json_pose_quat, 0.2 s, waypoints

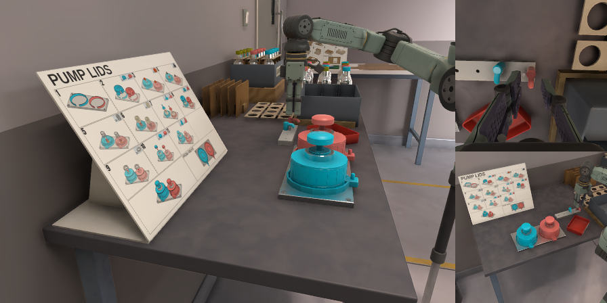R 615 -235 73, 0 0 -100, -25 -97 0, 30. Base. Camera 793 804 315, 4 -94 -35, -100 -3 -2
{"arm": {"position": [0.615, -0.235, 0.073], "rotation": [0.001, 0.992, -0.123, 0.000], "gripper": 0.030}, "base": [0.000, 0.000, 0.000]}

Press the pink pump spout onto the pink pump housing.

{"arm": {"position": [0.615, -0.235, 0.058], "rotation": [0.001, 0.992, -0.128, 0.000]}}
